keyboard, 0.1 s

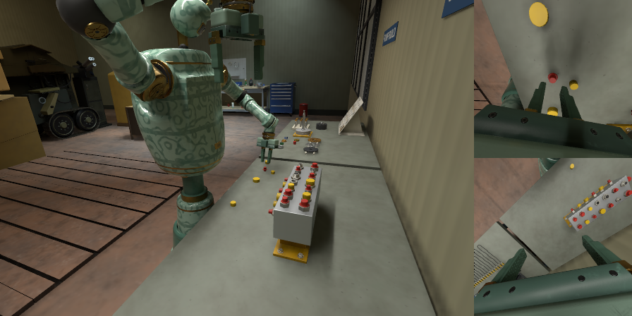R 6 12 566, 0 100 0, 73 0 68, 110. L 139 473 1239, -13 98 -18, 80 0 -60, 29. Base. Camera 1395, -1 34 94, 100 4 0

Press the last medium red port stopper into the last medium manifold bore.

L> a1 f7
